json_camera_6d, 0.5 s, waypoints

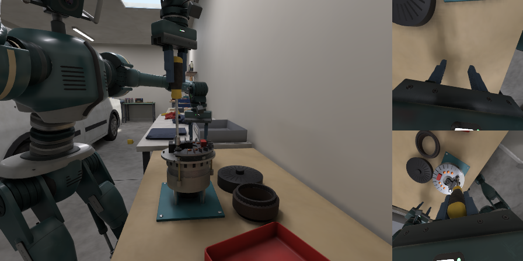R -52 -135 492, 0 98 22, -67 16 -73, 29. L 9 36 829, -1 98 20, -99 -4 16, 52. Base. Camera 327, 0 -98 -19
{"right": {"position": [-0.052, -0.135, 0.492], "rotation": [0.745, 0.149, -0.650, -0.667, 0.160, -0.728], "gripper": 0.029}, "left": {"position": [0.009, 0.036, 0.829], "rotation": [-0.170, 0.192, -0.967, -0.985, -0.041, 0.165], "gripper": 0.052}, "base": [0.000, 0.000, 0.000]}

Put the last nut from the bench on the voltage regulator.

{"right": {"position": [-0.052, -0.134, 0.492], "rotation": [0.926, -0.067, 0.372, 0.378, 0.200, -0.904], "gripper": 0.000}, "left": {"position": [0.009, 0.036, 0.829], "rotation": [-0.169, 0.192, -0.967, -0.986, -0.041, 0.165], "gripper": 0.052}, "base": [0.000, 0.000, 0.000]}
